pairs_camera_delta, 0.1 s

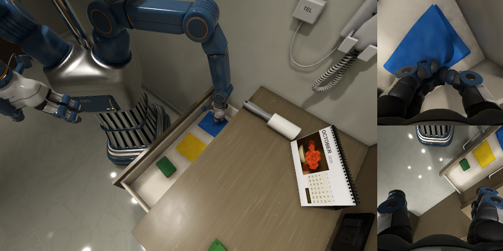R -346 -29 413, 2 47 88, 100 -6 1, 115, tips 0 -72 116, 15 70 117, -15 70 117. L 154 -54 951, 1 44 90, -20 -88 43, 0, tips 0 10 111, 15 -11 114, -15 -10 114. Camera 1420, -2 -48 -88

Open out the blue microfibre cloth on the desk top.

L: position x=+0 y=-1 z=-4 rotation rx=+0.0 ry=-0.1 rz=+0.0 thumb thumb_x=+0 thumb_y=-5 thumb_z=-4 index index_x=+0 index_y=+4 index_z=-3 middle middle_x=+0 middle_y=+5 middle_z=-3
